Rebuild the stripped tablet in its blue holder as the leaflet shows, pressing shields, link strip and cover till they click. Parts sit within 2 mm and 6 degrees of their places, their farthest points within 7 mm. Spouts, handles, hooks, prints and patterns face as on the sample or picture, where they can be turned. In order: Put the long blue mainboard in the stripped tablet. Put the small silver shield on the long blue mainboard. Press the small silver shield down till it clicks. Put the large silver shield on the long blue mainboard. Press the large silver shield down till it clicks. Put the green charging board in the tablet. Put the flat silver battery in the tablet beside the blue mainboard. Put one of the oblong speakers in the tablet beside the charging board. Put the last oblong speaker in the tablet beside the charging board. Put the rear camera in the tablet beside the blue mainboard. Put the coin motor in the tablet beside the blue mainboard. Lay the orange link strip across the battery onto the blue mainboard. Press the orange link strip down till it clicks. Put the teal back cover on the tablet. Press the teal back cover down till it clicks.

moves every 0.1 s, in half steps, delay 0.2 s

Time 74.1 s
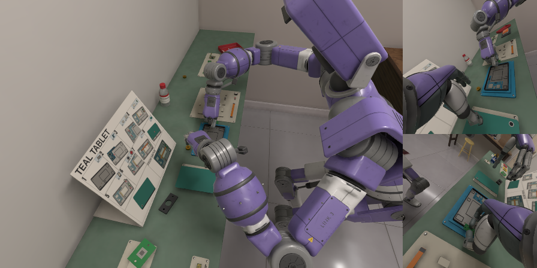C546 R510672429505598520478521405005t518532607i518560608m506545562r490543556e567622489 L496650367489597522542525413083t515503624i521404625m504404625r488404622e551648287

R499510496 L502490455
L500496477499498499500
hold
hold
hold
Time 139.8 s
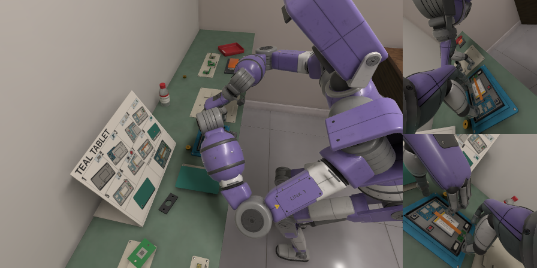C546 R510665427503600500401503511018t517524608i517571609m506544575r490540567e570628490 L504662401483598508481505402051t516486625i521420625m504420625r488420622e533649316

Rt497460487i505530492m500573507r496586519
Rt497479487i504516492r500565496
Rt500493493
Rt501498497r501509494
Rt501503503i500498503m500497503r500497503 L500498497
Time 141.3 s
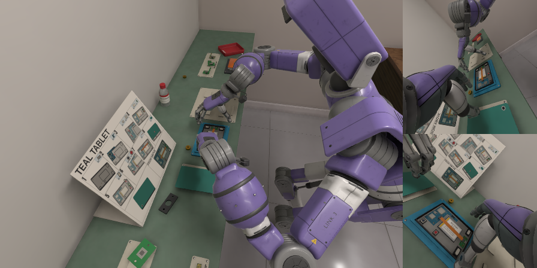C546 R508660420503600500400503497096t515481620i521605624m504608624r487608621e566626487 L501651367483597520509521403051t516486625i521420625m504420625r488420622e550645285

R471510372496416501500t500503501 L488474357518468493500e590498459
R471514375496416501500m500501500 L489476359517468494500e572518483
R471516375496416501500 L491480371515472496500e554524496
R470518373494416500500 L491484388513476496500
R474522386494424500500 L494490419510482496500
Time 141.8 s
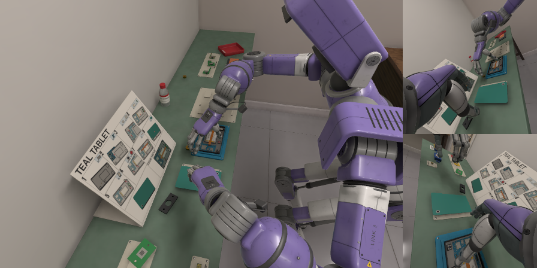C546 R501662389503600500423502436096t515487622i521606624m504607625r487608621e552625471 L499644331480593530536535414051t516486625i521420625m504420625r488420622e574642270

R479526404494436500500 L496494449506488497500
R485524438497454500500 L498498476
R492520462499468501500
R496512485499484501500
hold
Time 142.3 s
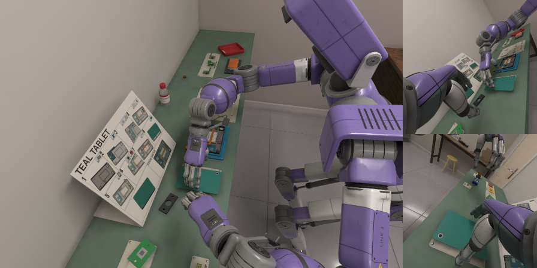C546 R495667363504600498474499403096t515488623i521606624m504607625r487608621e542627446 L498641313478591534548541423051t516486625i521420625m504420625r488420622e579645270

hold
hold
hold
R500510503
R500520503
R499528504
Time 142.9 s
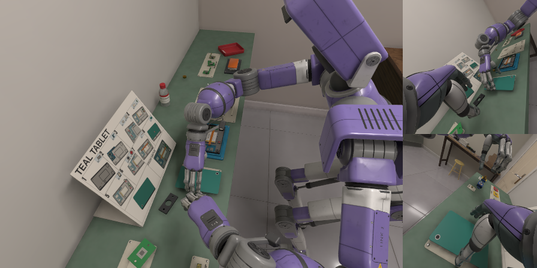C546 R495669361504600498481498402096t515488623i521606624m504607625r487608621e542628443 L498641313478591534548541422051t516486625i521420625m504420625r488420622e579645270

R499528501
R499522501
R500516500
R500510500
hold
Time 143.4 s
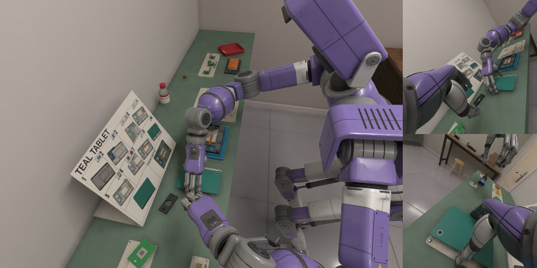C546 R495674362504600498481499402096t515488623i521606624m504607625r487608621e543631443 L497641313478591534548541422051t516486625i521420625m504420625r488420622e579645270

Rt501501501
hold
Rt500503501i500498501m500497500r500498501
Rt500508502i500492502m500492500r500492501
Rt500512501i500489501m500489500r500488500
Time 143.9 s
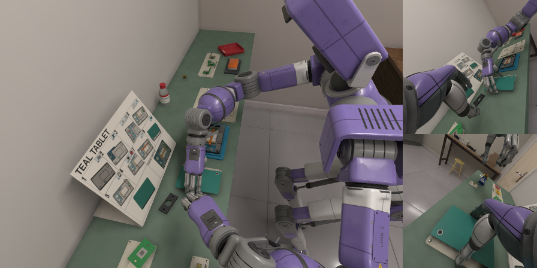C546 R495675362503600498481498402096t515487623i521606624m504606625r487607621e543631443 L498641313478591534548541422051t516486625i521420625m504420625r488420622e579645270

Ri500489500m500487500r500489500
Rt500511502i500493499m500487501r500490500
Rt500507502i500503500m500500501r500499500
Rt500512503i500501502r500499500
R501508501t500518503i500497502m500503500r501499500
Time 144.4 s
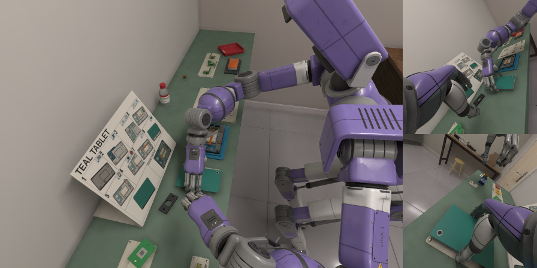C546 R495675362503600498481499402090t515490623i521595625m504595625r487595622e543631443 L498641313478591534548541422051t516486625i521420625m504420625r488420622e579645270

Ri500496501m500501500r501497500
R501506499m500499500
R501502499i500496500
R501494499500500500500
R500484500500502500500
R501476504500510500500t499514502i500495501m500498500r500495501
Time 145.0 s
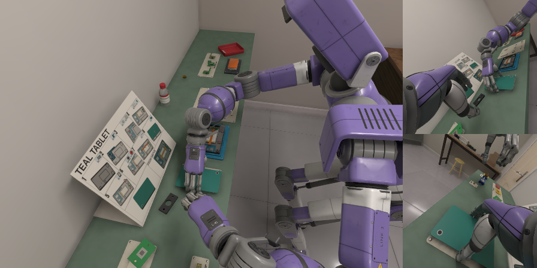C546 R495674362503600498481499402090t515492624i521598626m504597625r488597621e543631443 L498641313478591534548541422051t516486625i521420625m504420625r488420622e579645270

R503470517499522499500
R511468541499540499500
R517466566499558499500r500495501e521484590
R521472585500574500500
R524480596499584499500
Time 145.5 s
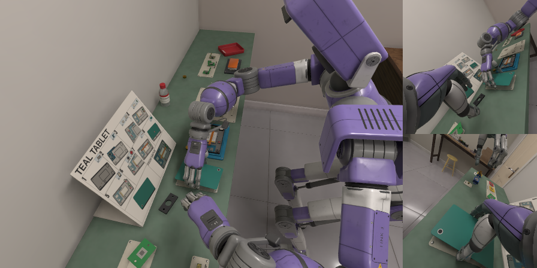C546 R496669366504600498466499406089t515494624i521598626m504597625r487597621e543629449 L497641313478591534548541422051t516486625i521420625m504420625r488420622e579645270

R524486599499590499500
R526492597499590499500
R526500597499590499500
R524506596499588499500
R523512586499582499500
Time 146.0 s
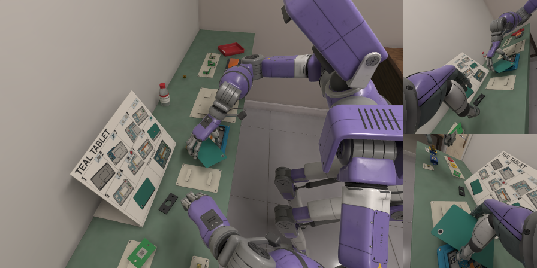C546 R502664392500600495409498459089t515494624i521598626m504597625r487597622e555629474 L497641313478591534548541422051t516486625i521420625m504420625r488420622e579645270

R520516572500570497500t498513502i500494502r501496501e517512514
R514520549500552497500e509510503
R506518525501534499500e501508496
R503514508501516499500
hold
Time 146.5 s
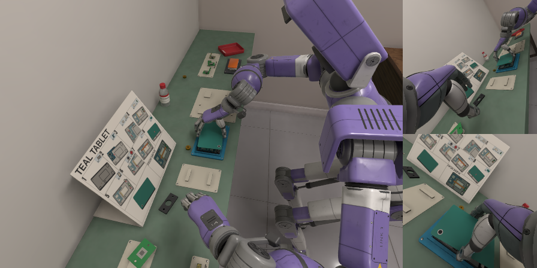C546 R506666409497600494401498515089t515494624i521599626m504597625r487598622e560632478 L498641313478591534548541422051t516486625i521420625m504420625r488420622e579645270

hold
hold
hold
R497506500499500499500
R497512500497500497500
R497516500
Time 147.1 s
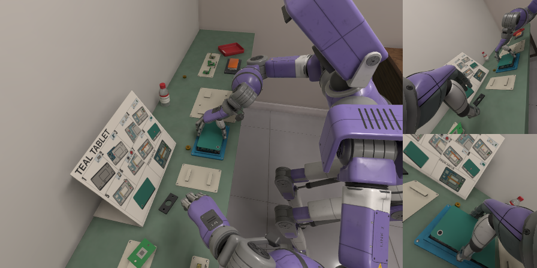C546 R507668410497600494402499522089t514494624i521599626m504597625r488598622e560633478 L497641313478591534548541422051t516486625i521420625m504420625r488420622e579645270

R500514500
R500512500
R500510500t500512502i499493501r500497500
hold
hold
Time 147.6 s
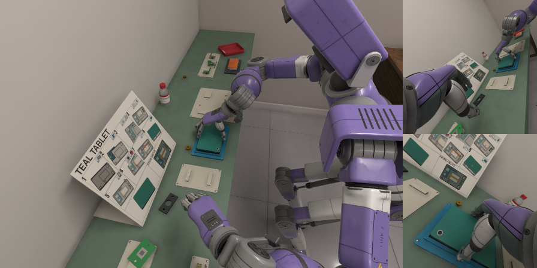C546 R506671410498600493402500522089t514494624i521599626m504598625r488598622e561635478 L498641313478591534548541422051t516486625i521420625m504420625r488420622e579645270

hold
R503504500
Rr500496501
hold
hold
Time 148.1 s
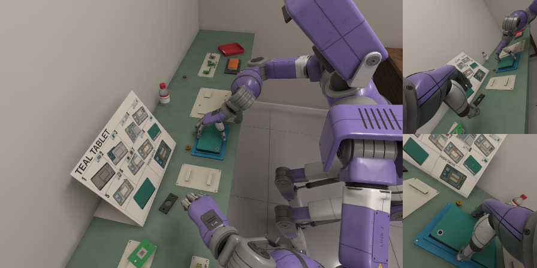C546 R506671410498600493402499522089t514494624i521598626m504598624r487598622e561635478 L498641313478591534548541422051t516486625i521420625m504420625r488420622e579645270

R500500500500500500500
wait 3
Rt500507501i500496501m500498501r500498500
Rt500501500i500499500m500499500r500499500
Rt500499500i500501500m500501500r500501500
Rt500499500i500502500m500502500r500502500
Rt500499500i500502500m500503500r500503500
Rt500498500i500502500m500503500r500503500
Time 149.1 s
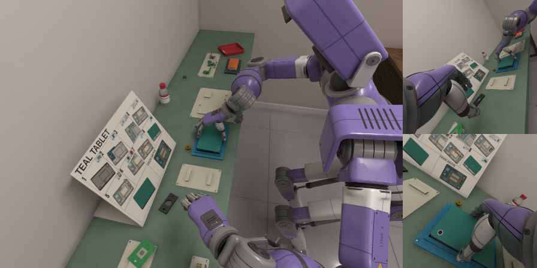C546 R506671410498600493402499522092t515492624i521599626m504598625r487598622e561635478 L497641313478591534548541422051t516486625i521420625m504420625r488420622e579645270

Rt500496499i500504499m500507500r500506500
Ri500503499
Rt501499500i500503499m500503500
Rr501501500
R500496500
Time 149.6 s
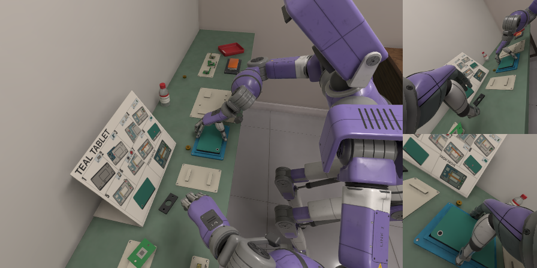C546 R506671410498600493402499522096t514488623i521604625m504606625r487605622e561635478 L497641313478591534548541422051t516486625i521420625m504420625r488420622e579645270

R501488499
R500478497500494500500
R494474494500484508500i500501500
R480472492500470520500
R464470488502452532500
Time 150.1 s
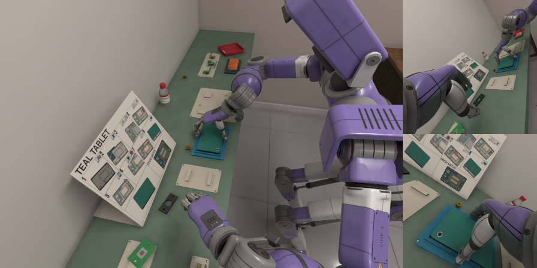C546 R506668410497600493402499519096t515488623i521605624m504606625r488606622e560634478 L497641313478591534548541422051t516486625i521420625m504420625r488420622e579645270

R455472487504438542500e535486542
R459482488502436544500e542490543
R469492492501444540500e540492539
R482500493500460528500e530500526
R491506497500474517500e520506514
